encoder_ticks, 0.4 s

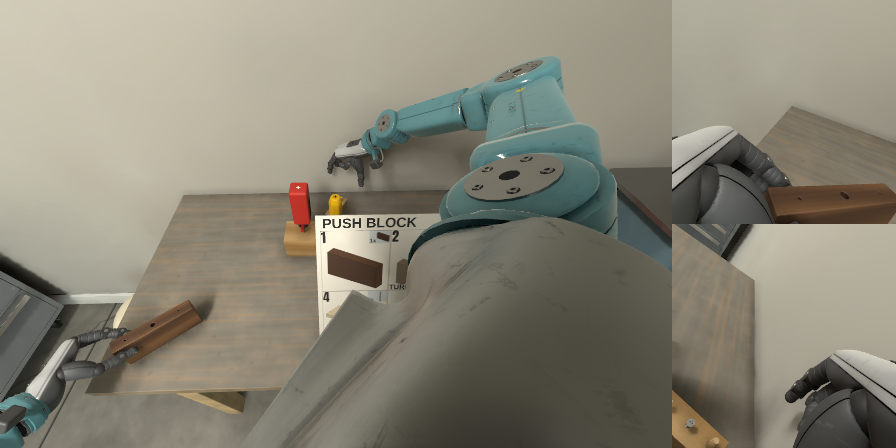R joints 61 86 -90 75 133 -20 -49, 428 -599 112, 8 -2 -100, 99 10 8, 62, tips 15 -6 124, 15 98 125, 6 43 74. L joints 42 21 -50 57 110 -40 -14, 526 34 69, -27 -80 -54, -95 32 1, 19, tips 14 -28 124, 19 -62 125, 4 -63 125. Torso joints 376. Base. Head -55 49. Camera 90 -64 629, 37 -54 -76, -82 -57 0
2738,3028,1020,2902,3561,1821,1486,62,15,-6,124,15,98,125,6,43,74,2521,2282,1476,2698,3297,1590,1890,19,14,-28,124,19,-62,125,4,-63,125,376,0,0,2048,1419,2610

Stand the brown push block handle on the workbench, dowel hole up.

2694,3001,1026,2883,3634,1853,1417,32,16,16,107,16,76,108,6,43,74,2515,2229,1523,2582,3346,1542,1795,5,19,-65,107,20,-36,114,5,-50,119,376,0,0,2048,1419,2610
